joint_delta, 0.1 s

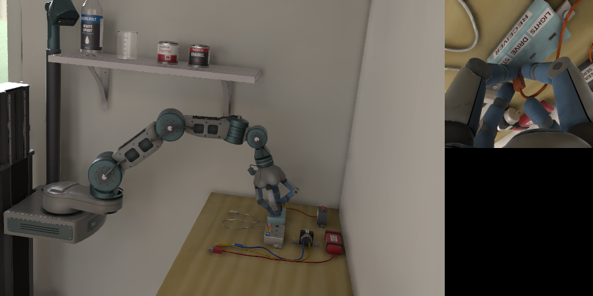R joints 9 -21 41 60 10 58 6, 799 56 50, 37 -2 -93, 93 -6 37, 18, tips 0 -16 157, 19 0 158, 0 21 124, -21 0 157. Torso joints 424. Base. Camera 802 -1598 678, -12 96 -25, 99 15 9

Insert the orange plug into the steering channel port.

R504493484516504490489501t500500500i500500500m500500500r500500500 B500500500
